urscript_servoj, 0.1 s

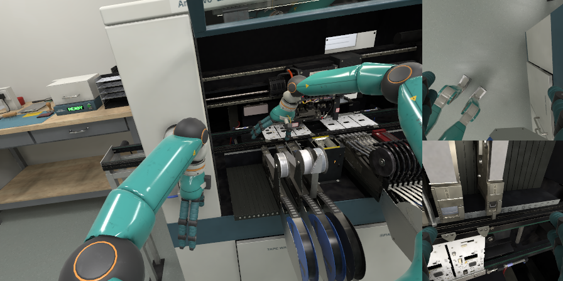R joints -16 134 17 67 -36 50 117, 609 -536 103, 44 3 -90, 59 74 31, 126, tips 0 -75 145, 12 74 147, -12 74 147. L joints 133 27 -78 68 -79 103 13, 534 -40 117, 3 15 -99, 55 -83 -11, 126, tips 0 75 146, 12 -74 147, -12 -74 147. Torso joints 367. Camera 164 206 574, 64 -60 -48, -73 -67 -14
servoj([-0.2792, 2.3388, 0.3042, 1.1642, -0.6256, 0.8781, 2.0504]) # right
rq_move(0) # right
set_thumb([0.000, -0.075, 0.145]) # right
set_index([0.012, 0.074, 0.147]) # right
set_middle([-0.012, 0.074, 0.147]) # right
servoj([2.3252, 0.4741, -1.3669, 1.1815, -1.3844, 1.7898, 0.2185]) # left
rq_move(0) # left
set_thumb([0.000, 0.075, 0.146]) # left
set_index([0.012, -0.074, 0.147]) # left
set_middle([-0.012, -0.074, 0.147]) # left
set_torso([0.367])

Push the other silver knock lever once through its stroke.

servoj([-0.3014, 2.3415, 0.3084, 1.1749, -0.6185, 0.8515, 2.0495]) # right
set_thumb([0.000, -0.075, 0.146]) # right
set_thumb([0.000, 0.074, 0.146]) # left
